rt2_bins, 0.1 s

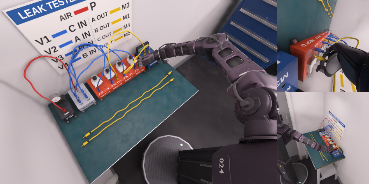R 431 -554 885, 78 -37 -50, 43 90 0, 0, tips 15 30 89, 16 49 92, 6 37 53, -8 35 48, -17 31 47. Base. Camera 353 -13 1525, 5 -45 -89, -98 -19 4

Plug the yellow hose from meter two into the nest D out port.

0 128 128 127 128 119 128 255 128 128 128 128 128 128 128 128 128 128 128 128 128 128 128 128 128 128
